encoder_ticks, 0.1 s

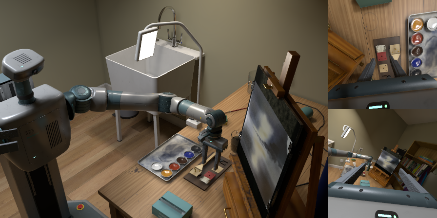R joints 70 55 -1 121 -66 71 -10, 459 -235 597, 42 90 -7, 87 -38 33, 128. L joints 69 55 -54 76 -104 105 -74, 654 506 95, -1 -4 -100, -100 0 1, 54. Torso joints 602. Base. Camera 1230 -493 1147, -55 64 -54, 76 65 -1
2844,2669,2038,3420,1293,2852,1931,128,2832,2671,1437,2918,859,3238,1209,54,602,0,0,2048

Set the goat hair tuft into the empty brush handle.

2844,2669,2038,3420,1294,2852,1931,128,2828,2662,1426,2914,833,3226,1206,54,602,0,0,2048
